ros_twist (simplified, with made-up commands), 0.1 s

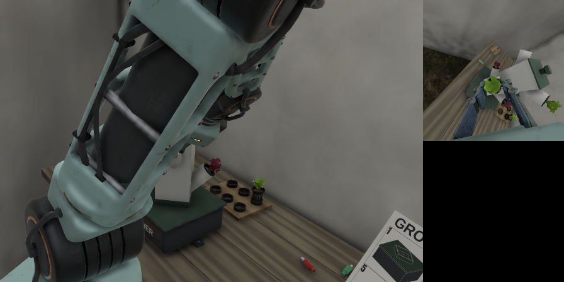R 401 64 325, 49 59 -65, 69 20 70, 38. Base. Camera -274 -248 653, 87 29 -40, 34 -94 7

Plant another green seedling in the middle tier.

twist: {linear: {x: 0.000, y: 0.013, z: 0.001}, angular: {x: 0.00, y: 0.00, z: 0.00}}
gripper: {position: 0.038}
cmd_vel: {linear: {x: 0.000, y: 0.000}, angular: {z: 0.00}}
